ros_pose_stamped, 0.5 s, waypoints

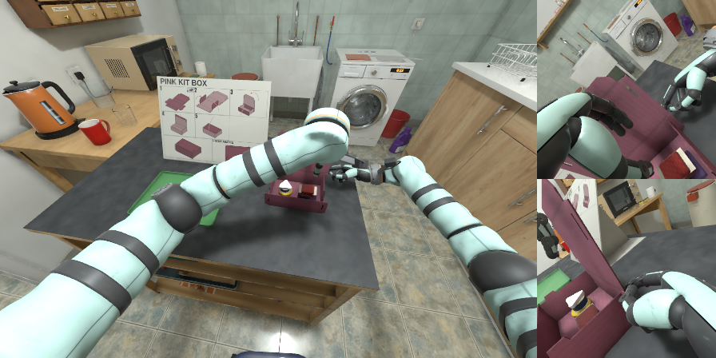R 615 -178 45, -45 83 -34, 90 41 -16, 0, tips 28 66 79, 24 92 102, 4 33 54. L 591 -111 138, 12 -2 -99, -98 17 -12, 43, tips 13 -12 104, 18 -67 105, 3 -68 105. Base. Head 2 31. Camera 211 2 470, 70 4 -71, 4 -100 -1
right_pose: {position: {x: 0.6154, y: -0.1778, z: 0.0448}, orientation: {x: -0.480, y: -0.663, z: -0.251, w: 0.517}}
right_gripper: {position: 0.0000}
right_thumb: {thumb_x: 0.0275, thumb_y: 0.0659, thumb_z: 0.0795}
right_index: {index_x: 0.0241, index_y: 0.0920, index_z: 0.1018}
right_middle: {middle_x: 0.0044, middle_y: 0.0333, middle_z: 0.0543}
left_pose: {position: {x: 0.5913, y: -0.1111, z: 0.1375}, orientation: {x: -0.644, y: 0.763, z: -0.046, w: 0.038}}
left_gripper: {position: 0.0430}
left_thumb: {thumb_x: 0.0127, thumb_y: -0.0117, thumb_z: 0.1043}
left_index: {index_x: 0.0176, index_y: -0.0670, index_z: 0.1053}
left_middle: {middle_x: 0.0029, middle_y: -0.0677, middle_z: 0.1054}
base: {forward: 0.0000, left: 0.0000, turn_left: 0.000}
head: {pan: 0.041, tilt: 0.548}

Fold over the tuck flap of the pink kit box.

right_pose: {position: {x: 0.6126, y: -0.1783, z: 0.0458}, orientation: {x: -0.468, y: -0.671, z: -0.244, w: 0.521}}
right_thumb: {thumb_x: 0.0276, thumb_y: 0.0650, thumb_z: 0.0798}
right_index: {index_x: 0.0241, index_y: 0.0922, index_z: 0.1016}
right_middle: {middle_x: 0.0042, middle_y: 0.0333, middle_z: 0.0548}
left_pose: {position: {x: 0.6230, y: -0.1301, z: 0.2119}, orientation: {x: -0.632, y: 0.750, z: -0.149, w: 0.127}}
left_gripper: {position: 0.0435}
left_thumb: {thumb_x: 0.0129, thumb_y: -0.0114, thumb_z: 0.1043}
left_index: {index_x: 0.0175, index_y: -0.0673, index_z: 0.1053}
left_middle: {middle_x: 0.0029, middle_y: -0.0678, middle_z: 0.1054}
base: {forward: 0.0000, left: -0.0001, turn_left: 0.000}
